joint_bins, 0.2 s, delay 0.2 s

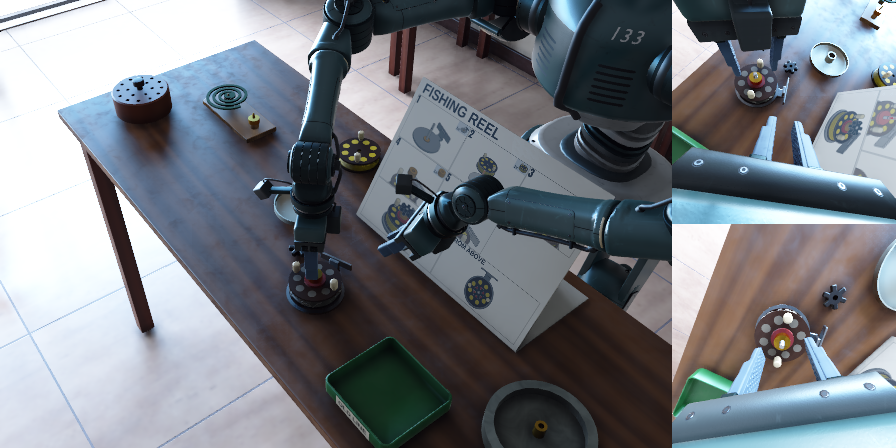R joints 87 21 -104 67 -87 74 -92, 562 -129 86, 0 0 -100, -68 -73 0, 56. L joints 89 25 -110 103 -108 32 -161, 459 -51 123, 23 -59 -77, -93 -36 0, 22. Torso joints 441. Base. Camera 1029 544 949, -44 -58 -69, -80 60 0

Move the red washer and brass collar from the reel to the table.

128 128 128 128 128 128 128 131 128 128 128 128 128 128 128 52 128 128 128 128
